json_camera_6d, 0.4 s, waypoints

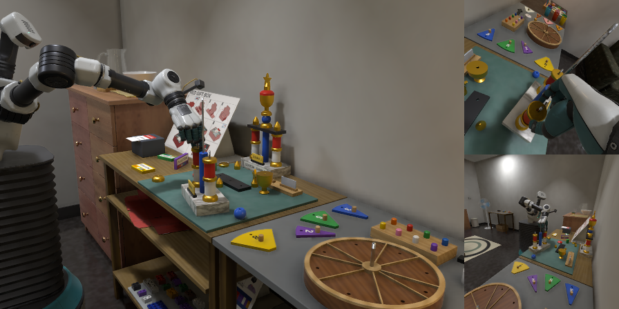R -106 -23 1279, 17 92 35, 49 23 -84, 25, tips 16 17 125, 15 69 126, 7 45 64, -10 43 57, -22 42 52. Base. Camera 1210, 0 -96 -27
{"arm": {"position": [-0.106, -0.023, 1.279], "rotation": [0.853, -0.315, 0.416, 0.493, 0.231, -0.839], "gripper": 0.025, "thumb": [0.016, 0.017, 0.125], "index": [0.015, 0.069, 0.126], "middle": [0.007, 0.045, 0.064], "ring": [-0.010, 0.043, 0.057], "little": [-0.022, 0.042, 0.052]}, "base": [0.000, 0.000, 0.000]}

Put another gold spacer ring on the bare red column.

{"arm": {"position": [-0.104, -0.028, 1.279], "rotation": [0.843, -0.308, 0.442, 0.516, 0.225, -0.826], "gripper": 0.043, "thumb": [0.016, 0.007, 0.125], "index": [0.015, 0.084, 0.126], "middle": [0.006, 0.044, 0.069], "ring": [-0.010, 0.041, 0.060], "little": [-0.021, 0.040, 0.055]}, "base": [0.000, 0.000, 0.000]}
